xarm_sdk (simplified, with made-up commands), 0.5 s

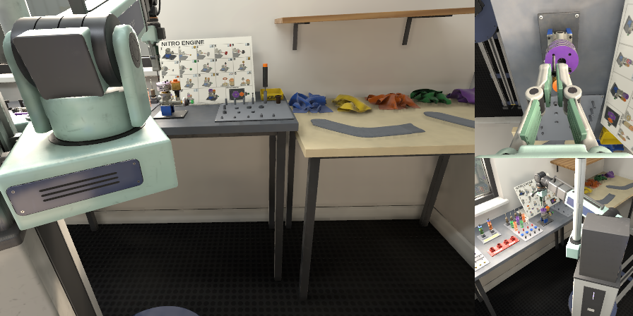R 269 523 1040, 0 0 -100, 48 88 0, 5. Base. Camera 68 -543 1161, 39 81 -44, 89 -45 -5
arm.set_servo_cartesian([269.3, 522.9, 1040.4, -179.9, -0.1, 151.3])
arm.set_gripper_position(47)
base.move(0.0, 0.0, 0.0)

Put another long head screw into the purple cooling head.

arm.set_servo_cartesian([268.9, 522.3, 1026.0, -180.0, -0.1, 151.3])
arm.set_gripper_position(0)
